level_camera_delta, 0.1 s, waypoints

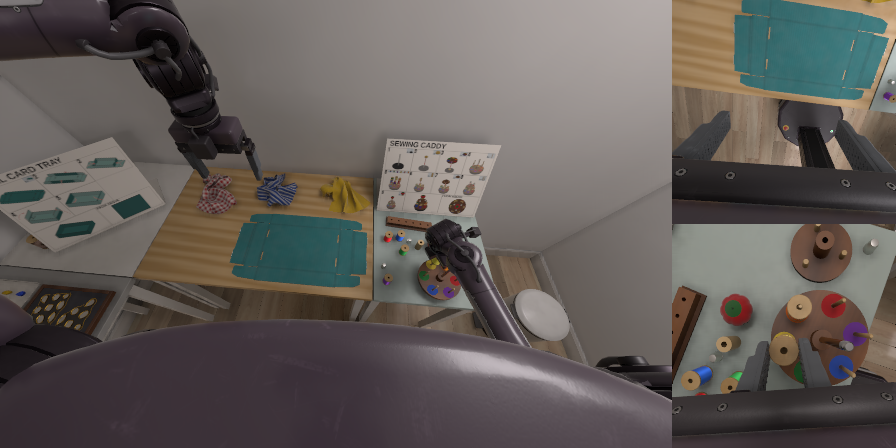R 348 696 298, 36 93 12, 30 1 -95, 30. L -229 359 350, 0 100 0, 100 0 -5, 110. Base. Camera 822, 0 85 52, 100 0 0

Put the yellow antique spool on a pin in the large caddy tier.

R500510501500500500472 L500500501 B500500500
